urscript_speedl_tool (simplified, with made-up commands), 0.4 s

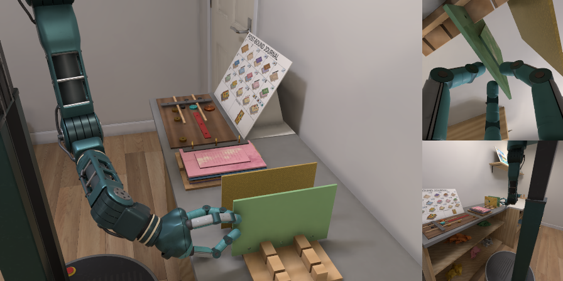R 42 527 585, 97 0 25, -13 -87 48, 24, tips 0 -21 152, 17 10 152, -18 10 153. Base. Camera 630, 0 49 87, 100 0 0

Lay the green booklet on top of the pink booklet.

speedl(in_tool([0.000, 0.000, 0.013, 0.00, 0.00, 0.00]), a=5)
rq_move(213)
set_thumb([0.000, 0.000, 0.000])
set_index([0.000, 0.000, 0.000])
set_middle([0.000, 0.000, 0.000])
set_base([0.000, 0.000, 0.000])
